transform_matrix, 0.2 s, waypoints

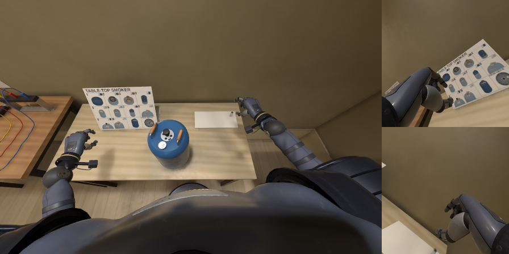R 497 -329 288, 59 18 -78, 79 5 61, 31, tips 15 15 124, 15 78 126, 6 44 74, -10 40 66, -21 39 59. L 458 407 261, 58 0 -82, -82 0 -58, 17, tips 16 -25 124, 15 -69 125, 7 -44 74, -10 -40 65, -21 -40 59. Base. Head -10 60. Camera 116 -12 823, 49 -9 -87, -17 -98 0
right matrix: -0.153 0.791 0.593 0.497 0.982 0.053 0.183 -0.329 0.114 0.610 -0.784 0.288; gripper: 0.031; thumb: 0.015 0.015 0.124; index: 0.015 0.078 0.126; middle: 0.006 0.044 0.074; ring: -0.010 0.040 0.066; little: -0.021 0.039 0.059
left matrix: 0.002 -0.818 0.575 0.458 -1.000 -0.003 -0.002 0.407 0.003 -0.575 -0.818 0.261; gripper: 0.017; thumb: 0.016 -0.025 0.124; index: 0.015 -0.069 0.125; middle: 0.007 -0.044 0.074; ring: -0.010 -0.040 0.065; little: -0.021 -0.040 0.059
base: 0.000 0.000 0.000
head: -0.174 1.048

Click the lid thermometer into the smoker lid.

right matrix: -0.054 0.810 0.584 0.473 0.997 0.016 0.070 -0.378 0.047 0.586 -0.809 0.270; gripper: 0.030; middle: 0.006 0.043 0.074
left matrix: 0.002 -0.818 0.575 0.458 -1.000 -0.004 -0.001 0.407 0.003 -0.575 -0.818 0.261; gripper: 0.016; thumb: 0.015 -0.024 0.124
head: -0.172 1.045
